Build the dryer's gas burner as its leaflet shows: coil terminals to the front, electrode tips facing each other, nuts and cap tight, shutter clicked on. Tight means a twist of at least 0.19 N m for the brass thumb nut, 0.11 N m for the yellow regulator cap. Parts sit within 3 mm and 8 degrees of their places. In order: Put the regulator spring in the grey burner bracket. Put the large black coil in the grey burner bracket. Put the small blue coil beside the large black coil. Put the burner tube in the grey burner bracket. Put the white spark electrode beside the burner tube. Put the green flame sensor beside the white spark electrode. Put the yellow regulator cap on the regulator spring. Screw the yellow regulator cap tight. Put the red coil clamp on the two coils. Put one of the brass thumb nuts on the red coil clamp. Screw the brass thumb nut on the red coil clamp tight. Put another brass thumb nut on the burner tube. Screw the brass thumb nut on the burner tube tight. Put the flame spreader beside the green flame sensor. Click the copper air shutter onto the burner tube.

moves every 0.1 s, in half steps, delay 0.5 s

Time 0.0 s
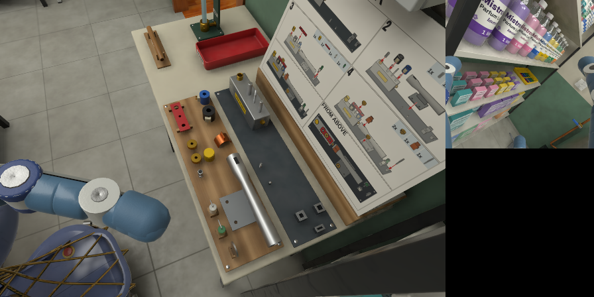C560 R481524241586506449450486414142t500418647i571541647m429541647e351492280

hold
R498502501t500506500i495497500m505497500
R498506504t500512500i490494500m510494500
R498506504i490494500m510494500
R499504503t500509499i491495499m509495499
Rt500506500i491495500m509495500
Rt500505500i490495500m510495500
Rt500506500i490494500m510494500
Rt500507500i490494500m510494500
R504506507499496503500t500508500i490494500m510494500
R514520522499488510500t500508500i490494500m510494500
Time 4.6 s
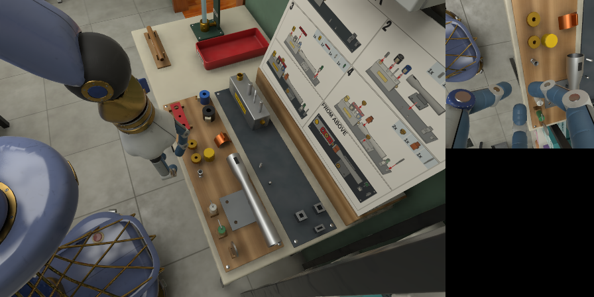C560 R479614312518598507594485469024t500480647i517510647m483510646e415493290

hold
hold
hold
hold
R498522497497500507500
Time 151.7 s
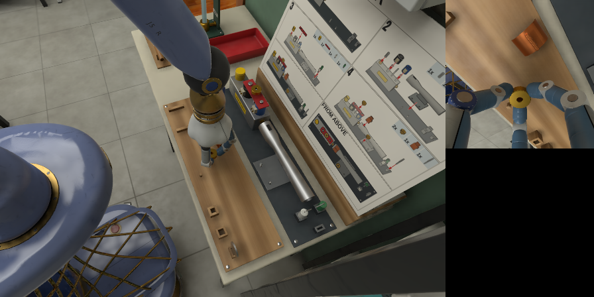C560 R499636326502600496584496445019t500483646i516509646m485509646e453508315

R558500497493420504500
R544504497493436504500
R525508498496458501500
R512512499497480499500
R503510501t500511495i485493492m514491492
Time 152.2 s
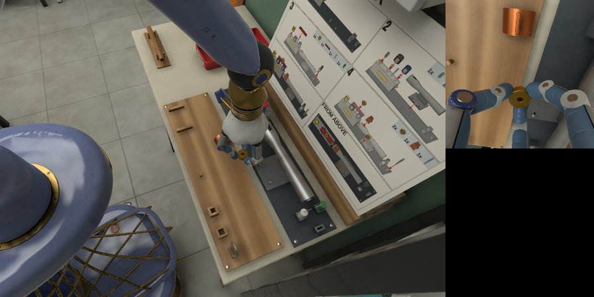C560 R518635324504600492597498523019t500483646i516508646m485509646e463514310

R500506500t500509496i487495494m512492494
hold
Ri488494494
hold
R498502501
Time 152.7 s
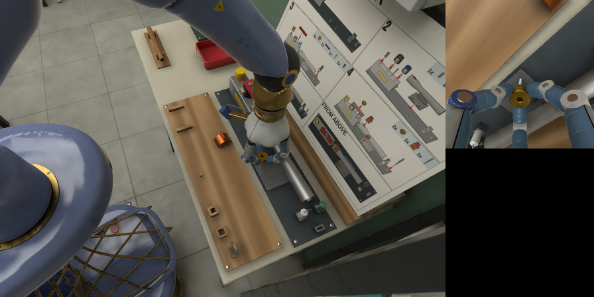C560 R526637324506599489579502561019t500483646i516508646m485509646e468518309

R498506501
R498510501
R500510500502502499500
R499508498
R499506498
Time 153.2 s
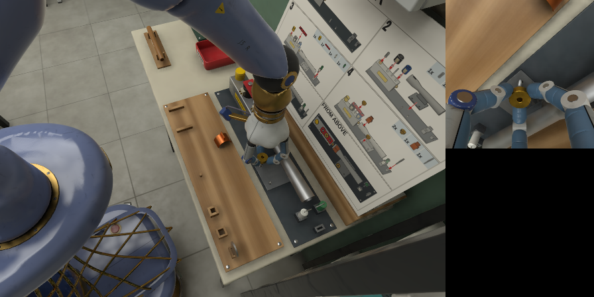C560 R526637324506599489580502561020t500482646i515509646m484509647e468518309

R501504497
R502502496
R502502496505500504500
R502504496512500507500
R502504496514498507500
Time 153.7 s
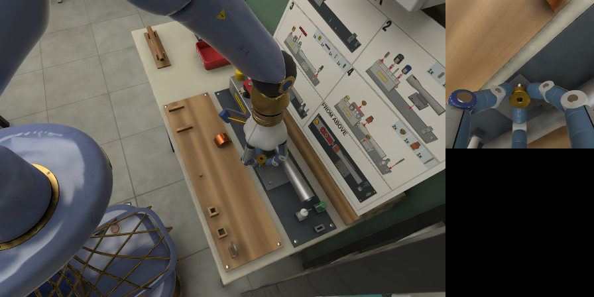C560 R526640324506599490580501560020t500482646i515509646m484509647e469519309

R501506497514498507500
R500508500511500505500
R500510500
hold
R498502501
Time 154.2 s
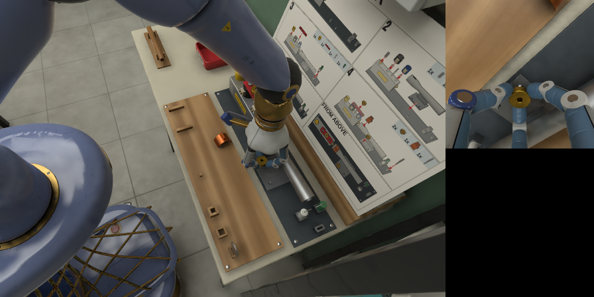C560 R526641323503600495580500560020t500482646i515509646m484509647e470520307

Rt500511495i487492493m515492492
Rt500512494i486490492m517491490
Rt500513494i484490491m519490489
R498502501501518502500
R498502501501546502500
R498500501500566500500
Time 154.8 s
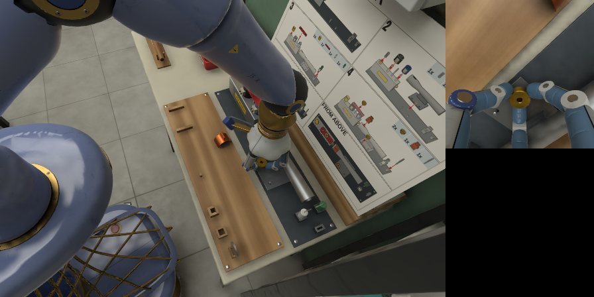C560 R526642323501600500580499560020t500483646i515509646m484509647e473522302

R499500503500572500500i484491491m517489490
R499500503500556500500t500506497i492496496m508495496
Rt500499500i499500500m500500501
Ri501501500m499501500
R498502501500502500500t500499500i501501500m499501500
Rt500498500i502501500m499501499
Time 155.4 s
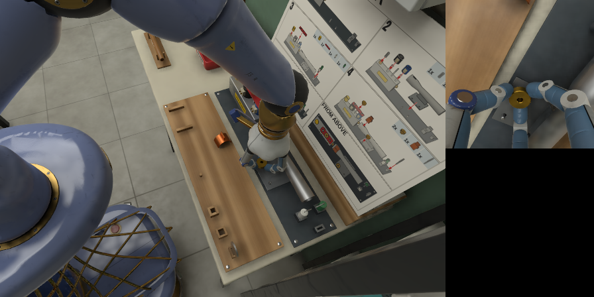C560 R526642323501600501597499524019t500483646i516508646m485510646e472521305

Rt500497500i503502500m498501499
Ri503501500
hold
hold
hold
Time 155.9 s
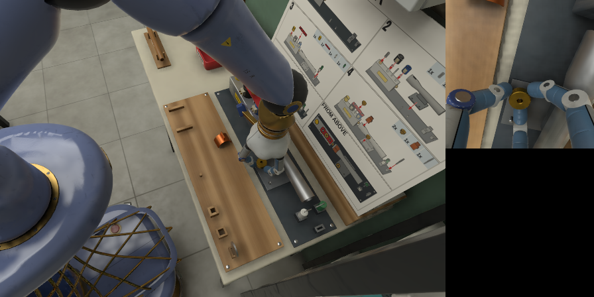C560 R526643323501600501599499512024t500481646i517510646m482511647e471521307

R500490500i501501500
R501478502
R500470500
R502470499
R500480500500470500500t500505500i495498500m504497500
R500494500500422500500t500511500i490495500m509494500
R500504500500390500500m509494500
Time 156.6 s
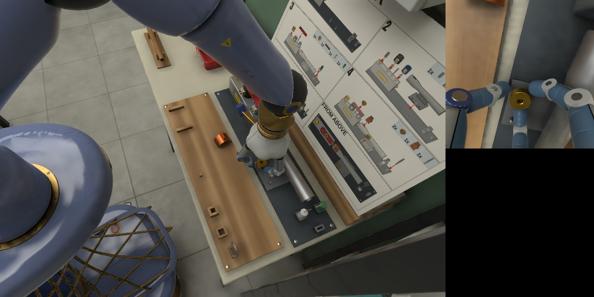C560 R526642323501600501599499512029t500478646i519510646m481512646e471521306

R502504499500380500500t500502499i497498499m503498499
R500500500500378500500t500506497i491495495m509495495
R500498500500378500500t500500501i499499500m501499500
R500500500500378500500t500505499i494497498m506496498e514512457
R500500500500378500500t500508496i491495495m509495495
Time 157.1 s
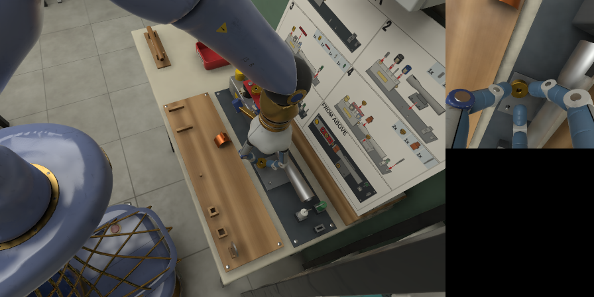C560 R526637323501600501589499546017t500485647i515508647m485509647e470519302

R500500500500378500500t500500501i501501502m499501502
R500500500500380500500t500501500i499500500m501500500
R500500500500380500500t500500501i501500501m499500501
R500500500500378500500
R500500500500378500500t500498501i502501502m498501502
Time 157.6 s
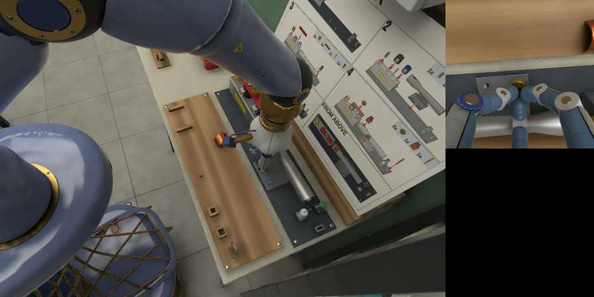C560 R526637323500600500499500600002t500490645i508504645m492504645e474521291

R500500500500380500500
R499508498500410500500i501501501m499501501
R499518498500456500500
R500518500500518500500
R500512500500576500500
